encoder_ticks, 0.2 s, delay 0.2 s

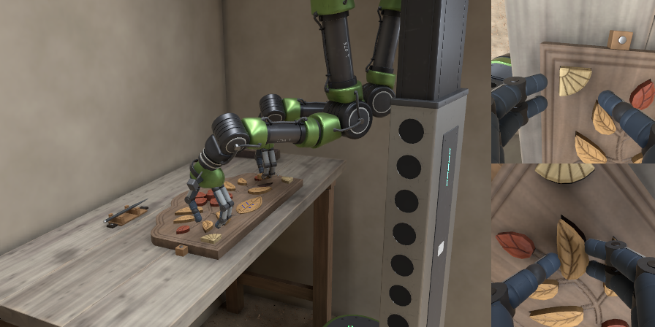R joints -52 3 93 -40 -88 -101, 387 60 60, 0 -1 -100, -88 48 0, 22, tips 0 -20 145, 12 19 146, -12 19 146. L joints 68 -19 116 33 -75 121, 247 476 78, 0 1 -100, 98 19 0, 48, tips 0 33 145, 12 -32 147, -12 -32 146. Torso joints 730. Base. Camera -540 1275 560, 61 -74 -29, -78 -63 -3
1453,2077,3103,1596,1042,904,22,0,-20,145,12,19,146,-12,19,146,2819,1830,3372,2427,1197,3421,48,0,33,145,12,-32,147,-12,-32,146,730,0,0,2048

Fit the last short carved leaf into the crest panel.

1450,2070,3108,1599,1065,888,7,0,-15,144,12,15,145,-12,14,145,2819,1830,3372,2428,1197,3421,48,0,33,145,12,-33,147,-12,-32,146,730,0,0,2048
